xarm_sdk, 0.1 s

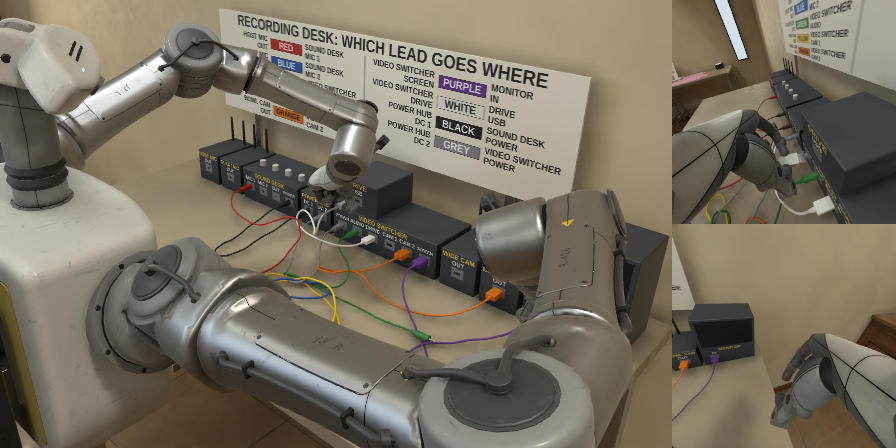R 500 -444 1091, 27 33 -91, 76 -64 0, 10, tips 17 32 122, 18 69 124, 7 47 80, -11 43 71. L 738 147 978, 38 1 -92, 1 -100 0, 2, tips 18 -38 121, 24 -64 123, 7 -49 68, -11 -46 60. Base. Camera -237 -737 1609, 65 60 -45, 68 -73 0
right.set_servo_cartesian([500.5, -443.8, 1091.4, -179.8, -25.1, 49.8])
right.set_gripper_position(82)
right.move_thumb(16.6, 32.1, 122.2)
right.move_index(18.4, 69.0, 123.8)
right.move_middle(7.2, 47.4, 79.7)
right.move_ring(-10.7, 43.4, 71.2)
left.set_servo_cartesian([738.2, 147.4, 978.0, -179.8, -22.5, 0.2])
left.set_gripper_position(19)
left.move_thumb(17.6, -37.8, 121.5)
left.move_index(23.6, -64.1, 123.2)
left.move_middle(7.0, -48.6, 67.5)
left.move_ring(-10.7, -46.4, 59.9)
base.move(0.0, 0.0, 0.0)

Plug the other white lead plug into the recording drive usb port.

right.set_servo_cartesian([499.8, -444.0, 1091.5, -179.8, -25.1, 49.8])
right.set_gripper_position(81)
right.move_thumb(17.1, 32.0, 122.2)
right.move_middle(7.1, 47.5, 79.8)
right.move_ring(-10.7, 43.3, 71.6)
left.set_servo_cartesian([747.7, 148.8, 974.8, -180.0, -22.9, 0.5])
left.set_gripper_position(0)
left.move_thumb(22.1, -56.9, 113.6)
left.move_index(22.1, -45.3, 112.9)
left.move_middle(7.0, -48.4, 67.3)
left.move_ring(-10.7, -46.2, 60.1)
